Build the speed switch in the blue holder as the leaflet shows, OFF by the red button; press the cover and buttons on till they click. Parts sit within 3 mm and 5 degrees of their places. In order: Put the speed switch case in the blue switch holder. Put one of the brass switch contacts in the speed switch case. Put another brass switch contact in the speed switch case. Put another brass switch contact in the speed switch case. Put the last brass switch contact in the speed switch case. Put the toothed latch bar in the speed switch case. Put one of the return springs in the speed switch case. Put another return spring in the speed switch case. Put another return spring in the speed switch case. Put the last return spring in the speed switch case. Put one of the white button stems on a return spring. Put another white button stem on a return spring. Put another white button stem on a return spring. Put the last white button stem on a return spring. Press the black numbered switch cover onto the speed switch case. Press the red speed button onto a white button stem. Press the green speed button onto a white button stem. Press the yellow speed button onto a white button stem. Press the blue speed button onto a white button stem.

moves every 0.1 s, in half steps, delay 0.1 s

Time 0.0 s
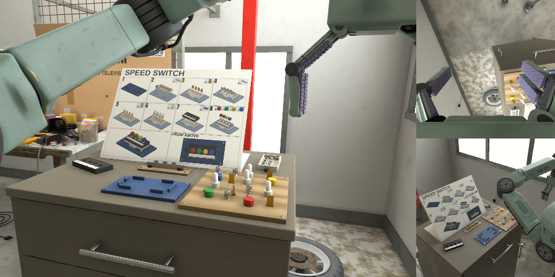C512 R541512328500600500410500544120e474478383

hold
B505500500
B516500500
B526500500
B527500500
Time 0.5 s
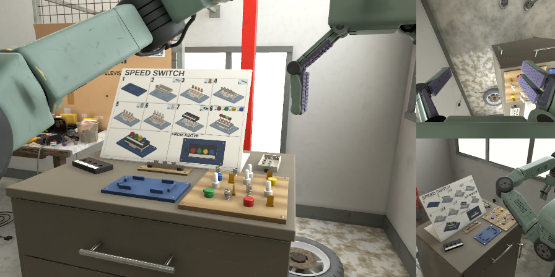C512 R542511332500600500410500544120e475478385

B516500500
hold
hold
hold
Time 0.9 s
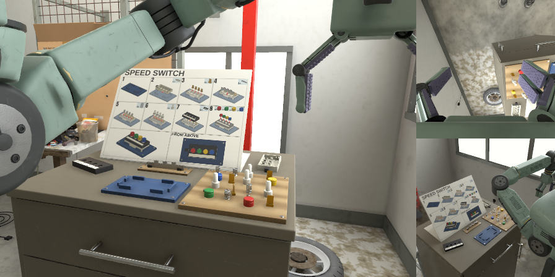C512 R545512338500600500410500544120e478478392

hold
hold
hold
R504500509500492500460
R510500522500482500460
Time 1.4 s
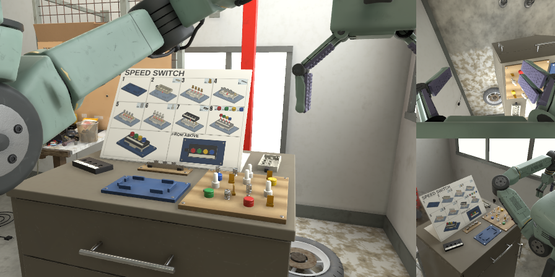C512 R545512337500600500410500544120e478478392

R516500540500464500460
R521500557500450500460
R526500573500438500460
R527500585500428500500
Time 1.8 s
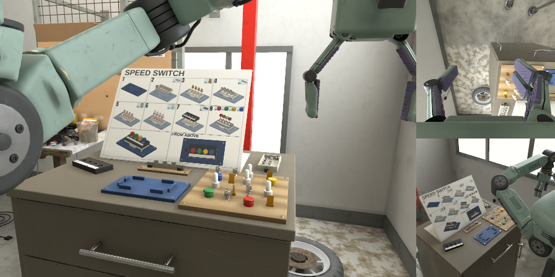C512 R548512346500600500402500520097e476477392

R525500587500426498500
R521500588502428498500
R518500590502428500500
R516500589500426500500
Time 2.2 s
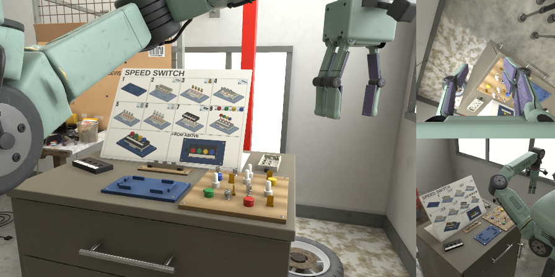C512 R554512365500600500406500466066e471475393

R510500588502428498500
R506498589502428498500
R504498591502426498500
R502500590500426500500
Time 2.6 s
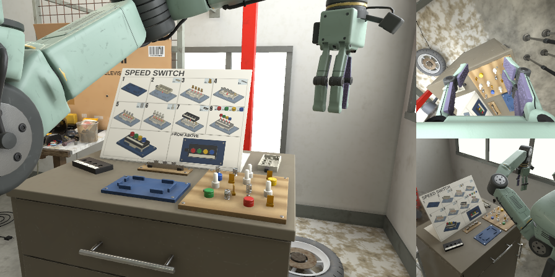C512 R557512384500600500439500421066e470473393

R498502589500426500500
R493506591502426500500
R492518588502428498500
R488534589502428498500
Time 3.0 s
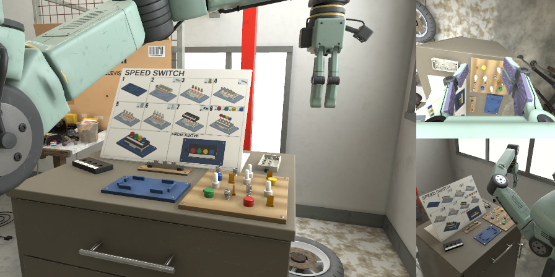C512 R556512405500600499492499400066e470473393

R484554589502428500500
R480568588502428500500
R475576589502426500500
R473578588500426500500
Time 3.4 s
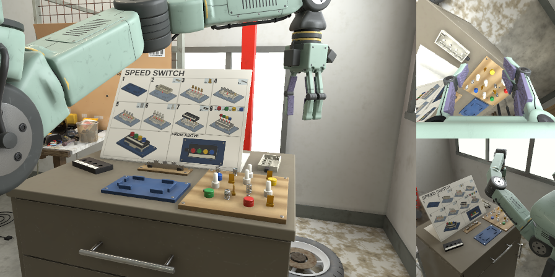C512 R553523424500600500546500411066e469478396

R473576582500430498500
R472576578502432498500
R474570564502444500500
R480560547502458500500
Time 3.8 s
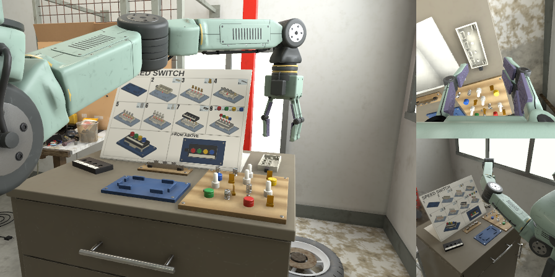C512 R547540443500600499586500449066e468487400

R488542526502476500500
R494526511500490500500
hold
hold
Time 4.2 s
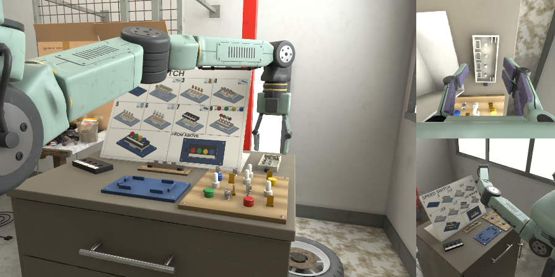C512 R544550450500600499595500468066e468492402

R500500500
hold
R500504500
R502516500
R502530500502500498500
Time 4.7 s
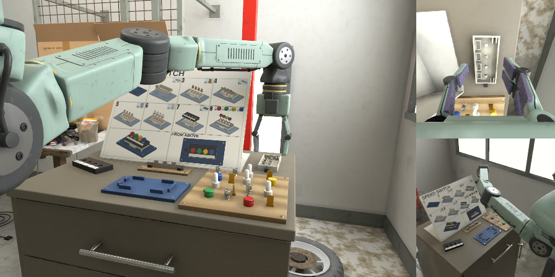C512 R544550450500600500595500468066e467492402

R502530500
R500522500
R500512500
hold
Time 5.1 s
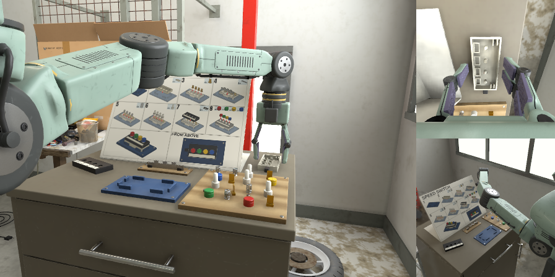C512 R544556450500600501595500468066e466495403

hold
R500500498500500500474
hold
hold
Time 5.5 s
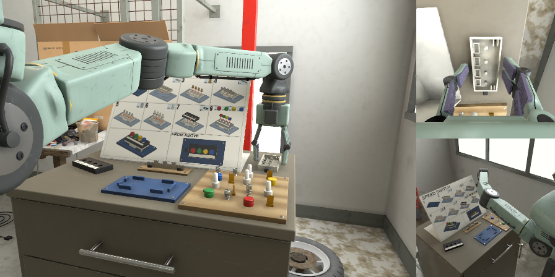C512 R544557450500600501595500468065e466495403

hold
hold
hold
hold
